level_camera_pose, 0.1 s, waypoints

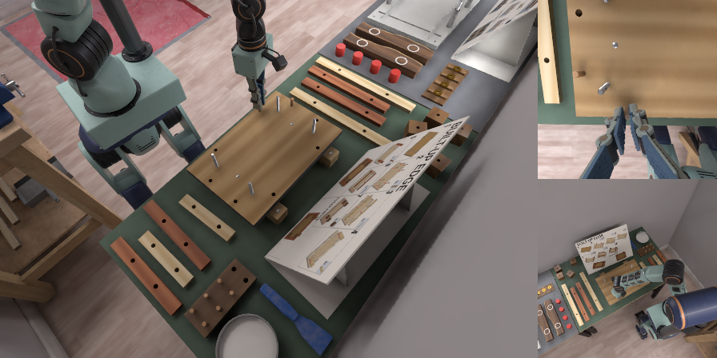R -58 606 590, 0 100 0, -43 0 -90, 9. Base. Camera 706, -4 87 49, 100 5 0
R485651398500600500457500410009 B500500500

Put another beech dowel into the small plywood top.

R485652398501600501457501410019
